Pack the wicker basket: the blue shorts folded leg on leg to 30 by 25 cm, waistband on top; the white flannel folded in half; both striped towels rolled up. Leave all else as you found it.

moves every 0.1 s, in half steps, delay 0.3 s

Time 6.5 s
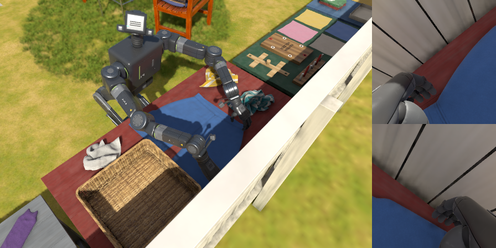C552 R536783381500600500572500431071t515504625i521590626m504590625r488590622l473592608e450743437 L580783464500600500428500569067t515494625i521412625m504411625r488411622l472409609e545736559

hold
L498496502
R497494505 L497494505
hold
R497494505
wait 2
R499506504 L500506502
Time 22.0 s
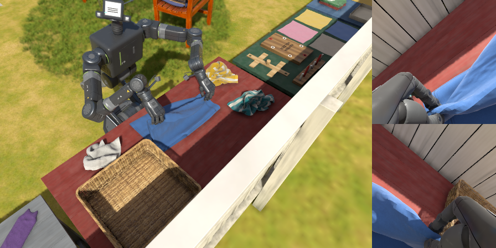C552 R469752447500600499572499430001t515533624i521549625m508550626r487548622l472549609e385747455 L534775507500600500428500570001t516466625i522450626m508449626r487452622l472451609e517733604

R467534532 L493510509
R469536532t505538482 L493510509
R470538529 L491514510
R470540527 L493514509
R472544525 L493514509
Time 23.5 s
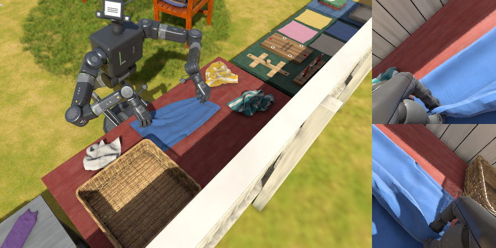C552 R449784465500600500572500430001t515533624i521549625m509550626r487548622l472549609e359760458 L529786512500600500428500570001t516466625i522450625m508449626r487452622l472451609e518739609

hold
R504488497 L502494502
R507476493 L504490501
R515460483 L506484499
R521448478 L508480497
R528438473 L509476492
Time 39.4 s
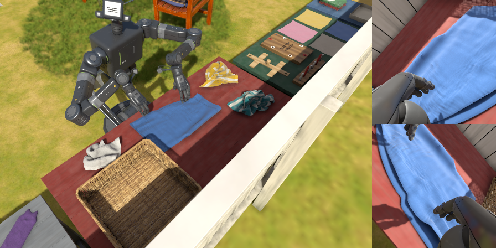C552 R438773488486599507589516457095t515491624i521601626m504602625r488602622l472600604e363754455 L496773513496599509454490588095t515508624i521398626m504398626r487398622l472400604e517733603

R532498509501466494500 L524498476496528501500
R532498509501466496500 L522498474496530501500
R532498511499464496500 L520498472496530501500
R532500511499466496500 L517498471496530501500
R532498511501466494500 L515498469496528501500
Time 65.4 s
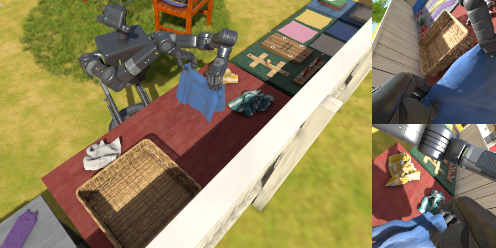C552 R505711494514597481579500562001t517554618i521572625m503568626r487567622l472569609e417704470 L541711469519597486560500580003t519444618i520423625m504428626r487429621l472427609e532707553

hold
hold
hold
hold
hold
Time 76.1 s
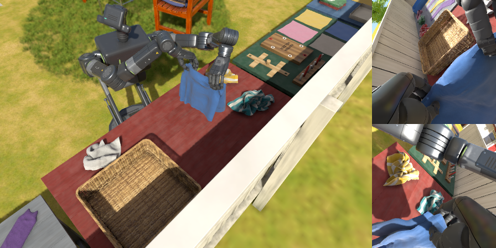C552 R506710494515597481579500562001t517554618i521572625m503568626r487567622l472569609e417703471 L542710469520597486560500580003t519444618i520423625m504428626r487429621l472427609e532707553

B521467498
Rm501487495 B525460498
B529454498
B532449497
B535445497
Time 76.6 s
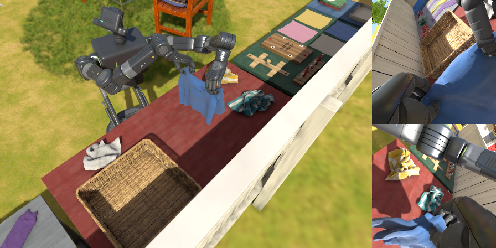C552 R499710481515597481579500561001t517554618i521572625m503568626r487567622l472569609e409704456 L536710457520597486560500580003t519444618i520423625m504428626r487429621l472427609e524706538

B537441496
B538438497
B539437497
B539438497
B539439496
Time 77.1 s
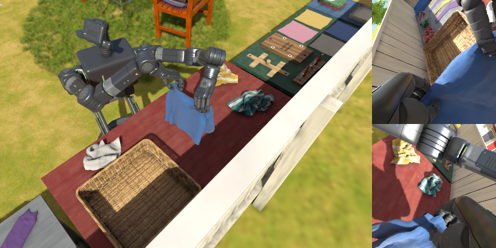C552 R486710455514597481580500561001t517554618i521572625m503568626r487567622l472569609e397703433 L522710430519597486561500579003t519444618i520423625m504428626r487429621l472427609e513707513

B537441496
B534445497
B531449497
B528456498
L499494506498500500500 B525462498
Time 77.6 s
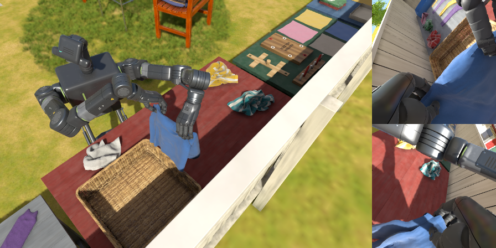C552 R468710420514597481580500560001t517554618i521572625m503568626r487566622l472569609e379703400 L504710395519597485562499578003t519444618i520423625m504428626r487429621l472427609e496707479

B520469498
B514476498
B509485499
B504493500
hold
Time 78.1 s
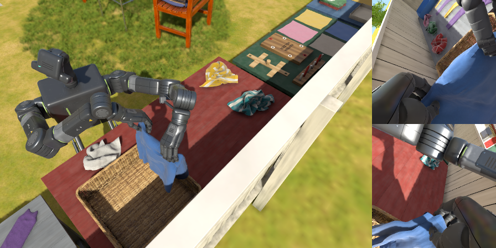C552 R455710396514597481581500559001t517554618i521572625m503568626r487566622l472569609e366703377 L491710370519597485563500578003t519444618i520423625m504428626r487429621l472427609e484707455

hold
hold
hold
hold
hold
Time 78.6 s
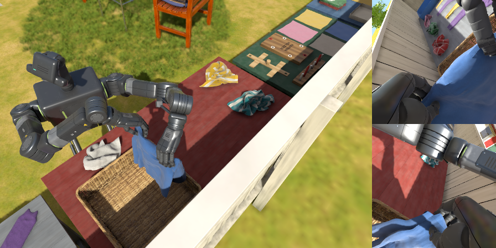C552 R453710393514597481581500559001t517554618i521572625m503568626r487566622l472569609e364703373 L489710367519597485563500578003t519444618i520423625m504428626r487429621l472427609e481707451

L496496503
hold
hold
hold
hold
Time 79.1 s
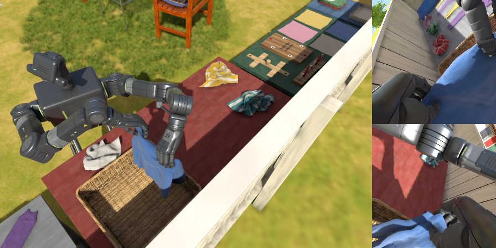C552 R453710392514597481581500559001t517554618i521572625m503568626r487566622l472569609e364703373 L488710366519597485563500578003t519444618i520423625m504428626r487429621l472427609e481707451

hold
hold
hold
hold
hold
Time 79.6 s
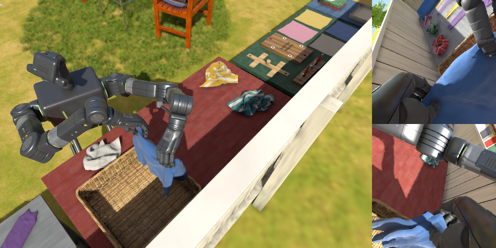C552 R453710392514597481581500559001t517554618i521572625m503568626r487566622l472569609e364703373 L489710366519597485563500578003t519444618i520423625m504428626r487430621l472427609e481707451

hold
hold
hold
hold
hold
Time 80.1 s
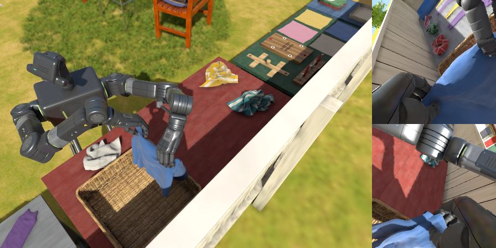C552 R453710392514597481581500559001t517554618i521572625m503568626r487566622l472569609e364703373 L489710366519597485563500578003t519444618i520423625m504428626r487430621l472427609e481707451

hold
hold
hold
hold
hold
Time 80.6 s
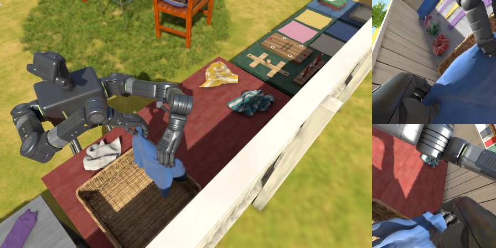C552 R453710392514597481581500559001t517554618i521572625m503568626r487566622l472569609e364703373 L489710366519597485563500578003t519444618i520423625m504428626r487430621l472427609e481707451

hold
hold
hold
hold
hold
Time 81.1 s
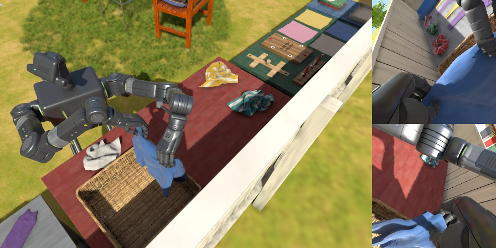C552 R453710392514597481581500559001t517554618i521572625m503568626r487566622l472569609e364703373 L489710366519597485563500578003t519444618i520423625m504428626r487430621l472427609e481707451

hold
hold
hold
hold
hold
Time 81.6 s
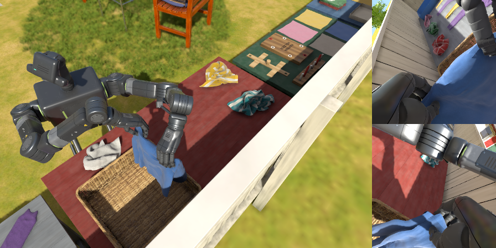C552 R453710392514597481581500559001t517554618i521572625m503568626r487566622l472569609e364703373 L489710366519597485563500578003t519444618i520423625m504428626r487429621l472427609e481707451

hold
hold
hold
hold
hold
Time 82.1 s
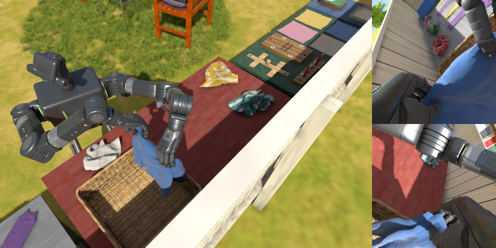C552 R453710392514597481581500559001t517554618i521572625m503568626r487566622l472569609e364703373 L489710366519597485563500578003t519444618i520423625m504428626r487429621l472427609e481707451

hold
hold
hold
hold
hold
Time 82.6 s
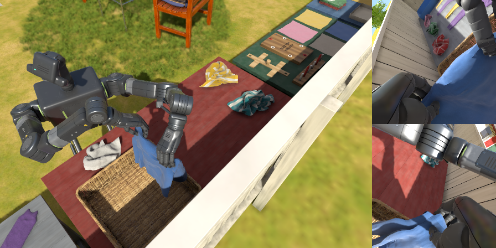C552 R453710392514597481581500559001t517554618i521572625m503568626r487566622l472569609e364703373 L489710366519597485563500578003t519444618i520423625m504428626r487430621l472427609e481707451

hold
hold
R498504500 L498504500
R500512500e495500497 L500512500
R502524498e491498493 L502522498
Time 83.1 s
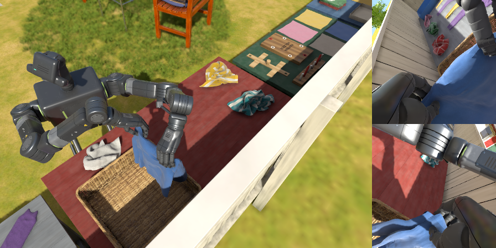C552 R453710392514597481581500559001t517554618i521572625m503568626r487566622l472569609e364703373 L489710366519597485563500578003t519444618i520423625m504428626r487430621l472427609e481707451

R501530496502500500500e490498491 L503530495500500502500
R501534496502498500500e490498491 L503534495
R501538496502498502500e487498492 L501538496502500502500
R501536494e491498493 L501536496
R497532494e492508491 L499534496502500502500
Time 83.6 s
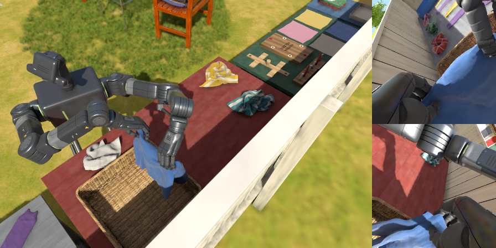C552 R454715392514597481581500559001t517554618i521572625m503568626r487566622l472569609e362703371 L490715366518597485563500578003t519444618i520423625m504428626r487429621l472427609e483710451

R495532497502498500500e498518490 L497534496
R495532497e500522490 L497534496
R495532497e498522490 L497532496500500502500
R495530495502500502500 L495530497
R490528491 L489526494
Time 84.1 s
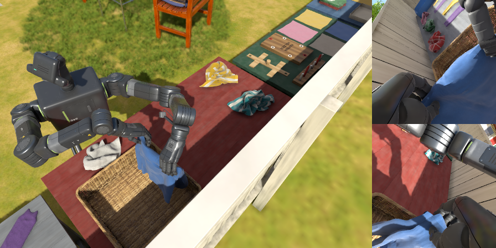C552 R454724390513598482580500560001t517554618i521572625m503568626r487566622l472569609e360704369 L490724365517598486563500578003t519444618i520423625m504428626r487430621l472427609e484715452

R486528488502498502500 L484526489502500500500
R479526483 L479524481
R474524478502498502500 L474524478502500502500
R472522476502498502500 L472524478
R474522478504498501500 L474524478
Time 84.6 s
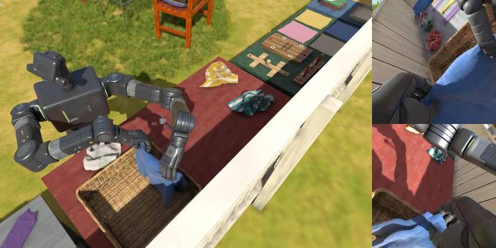C552 R453732389512598484580500560001t517554618i521572625m503568626r487566622l472569609e358709366 L489732363516598487563500578003t519444618i520423625m504428626r487430621l472427609e485719452

R477522482 L476522480
R477524482502500502500 L477524482500500502500
R477524482 L477522482
R476524480 L477522482500500502500
R476524480502498502500e482512489 L476524480502500502500
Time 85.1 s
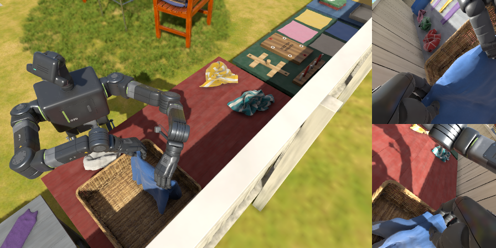C552 R448738383511598487579499562001t517554618i521572625m503568626r488566622l472569609e353715362 L484738357515598488563500578003t519444618i520423625m504428626r487430621l472427609e483722449

R476526480e480514489 L476524480
R477524482 L476524480
R477524482502500502500 L479522481500500502500
R477524482 L477524482
R478524479502500502500e488530492 L479524481
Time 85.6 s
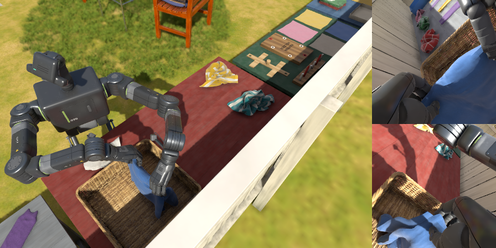C552 R443745378510599488578500562001t517554618i521572625m503568626r488566622l472569609e348719359 L479745352513599490563500578003t519444618i520423625m504428626r487430621l472427609e481725445

R476524480 L477524482500498502500
R477524482502498502500 L477522482
R477522482 L479522481502500502500
R479522483 L479520483
R483516485 L482516487
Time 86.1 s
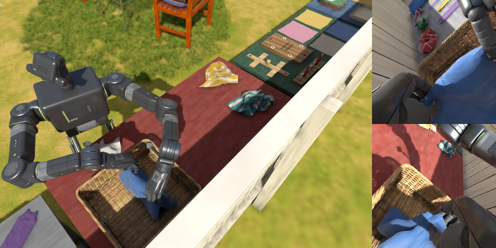C552 R438752373509599489578500562001t517554618i521572625m503568626r488566622l472569609e342726356 L474752347512599490563500578003t519444618i520423625m504428626r487430621l472427609e479729441

R488512490 L486510490
R493504497
hold
hold
hold
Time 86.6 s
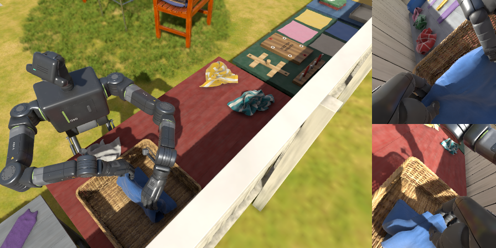C552 R434756369508599490578500563001t517554618i521572625m503568626r488566622l472569609e339728355 L470756343511599491563500578003t519444618i520423625m504428626r487430621l472427609e477730438

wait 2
R496500499500500502500 L496502499
R491506495 L491506495502500500500
R486514488 L486514488
R481520485500500502500 L481518485504500499500e482498479
R479524481 L477524482504498499500e482498477
R479524481500498502500 L474524480504498499500
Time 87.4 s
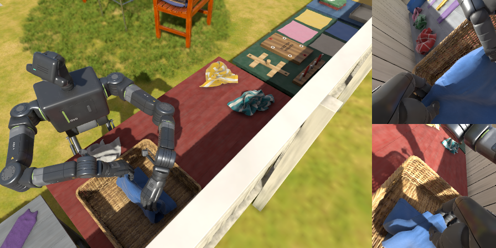C552 R434757369507599490578501563001t517554618i521572625m503568626r488566622l472569609e339729355 L470757343511599491563500578003t519444618i520423625m504428626r487430621l472427609e476730437

R477526482500498502500 L476524480504498499500
R479524481 L476524480504500499500
R477526482501500504500 L479526481504500499500
R479526481 L479526481504500497500
R479526481501500504500 L477526482504500497500
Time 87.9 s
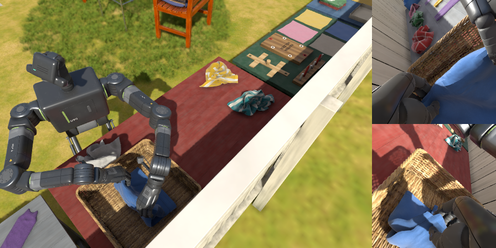C552 R430763364506599491577501564001t517554618i521572625m503568626r488566622l472569609e335732354 L465763338511599495562497578003t519444618i520423625m504428626r487430621l472427609e472731433

R479528481 L477526482504500499500
R479526483501498504500 L477526482504500499500
R481526481 L479526481504498497500
R481526483501498504500e490506500 L478524479504498497500
R481526483 L479526481504498497500
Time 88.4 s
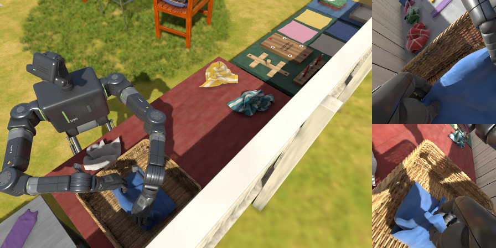C552 R425770359503600491577503564001t517554618i521572625m503568626r488566622l472569609e331736353 L460770333512599498562493578003t519444618i520423625m504428626r487430621l472427609e466732427

R481526483499500504500 L477524482504500497500
R481526483 L479526483506500497500
R481526483501498504500 L479524481
R481524485 L479522483504500497500
R486518488500498502500 L484516487
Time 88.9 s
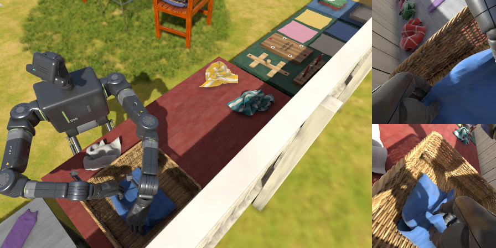C552 R420777355501600491576505565001t517554618i521572625m503568626r488566622l472569609e328738353 L455777328514599502562490578003t519444618i520423625m504428626r487430621l472427609e457733420

R490512491498500502500 L487512494502500498500
Lt500482489i500514497m500516495r500501500l500501500e450488480
hold
hold
Lt501481489
